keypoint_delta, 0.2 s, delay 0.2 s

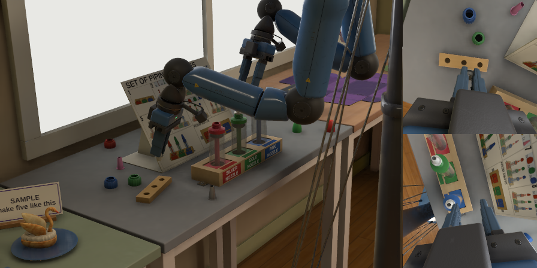R 128 475 1856, -30 92 -23, -73 -7 68, 40. L -134 577 1558, -29 95 12, 39 0 92, 11. Base. Camera 1554, -1 33 95, 100 3 0

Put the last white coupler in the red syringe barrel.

R460472594455493505469482516 L577435542502501495507501517 B500500500
